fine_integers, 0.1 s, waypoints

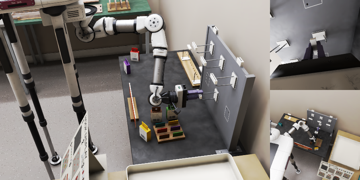R 707 -411 900, 99 -14 1, 1 0 -100, 15. Base. Camera 172 -1351 1769, 17 76 -62, 97 -26 -5
70707,-41084,90011,-11363,13060,-13162,1485,0,0,0

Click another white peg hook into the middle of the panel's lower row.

70582,-40988,90010,-11337,13180,-13113,0,18,-12,4
